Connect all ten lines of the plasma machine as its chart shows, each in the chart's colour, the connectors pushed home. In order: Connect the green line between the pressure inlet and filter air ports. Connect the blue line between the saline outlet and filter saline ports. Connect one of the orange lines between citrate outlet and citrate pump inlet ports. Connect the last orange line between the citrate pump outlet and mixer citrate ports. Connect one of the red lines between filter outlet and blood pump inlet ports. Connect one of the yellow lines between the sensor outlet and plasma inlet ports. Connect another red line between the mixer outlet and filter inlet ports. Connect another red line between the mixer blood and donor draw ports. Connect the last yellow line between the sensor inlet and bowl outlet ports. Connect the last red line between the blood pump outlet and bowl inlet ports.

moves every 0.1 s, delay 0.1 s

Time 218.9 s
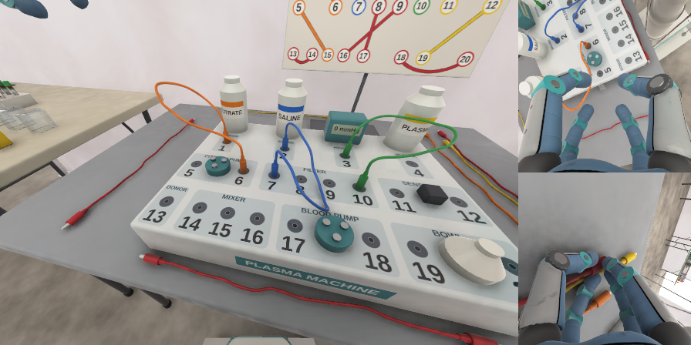C540 R634568275490567426424447462014t500481622i506500627m500508625r485500621e634476268 L451492310549586490507484402042t500527623i528500624m500472623r472500623e371456268 E500541

Ri494500497m500490498r496500502
Rt500505498i485500493m500485490r504500499
hold
hold
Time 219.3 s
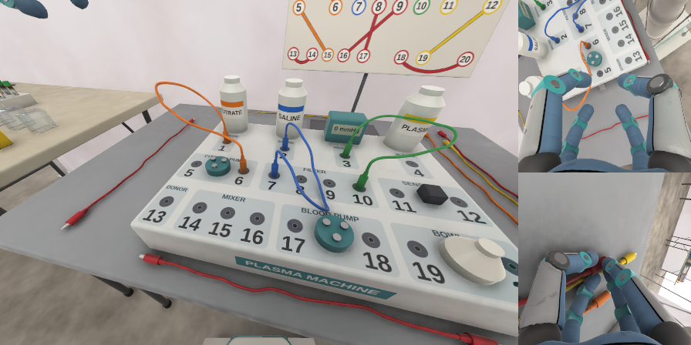C540 R634568275490567426424447462011t500482622i505500627m500507627r485500621e634476268 L451492310549586490507484402042t500527623i528500624m500472623r472500623e371456268 E500541

hold
Rr504500499
R501501497
R501495497
R501485497
